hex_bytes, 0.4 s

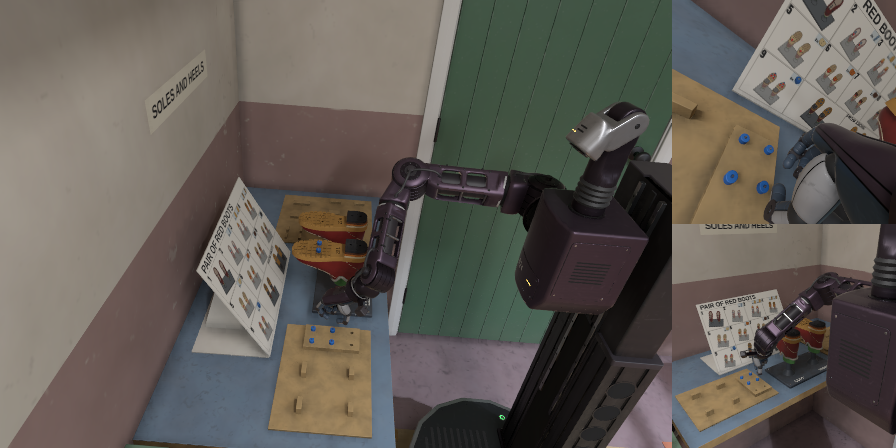R 45 862 835, 0 100 0, -92 0 39, 10, tips 14 23 90, 15 56 92, 5 36 62, -8 34 56, -18 33 50. Base. Camera 1676, 3 56 83, 100 -6 0

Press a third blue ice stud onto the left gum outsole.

7FF8079947EB7F8803DF3800800800800800800800800800800800800800800800800800800
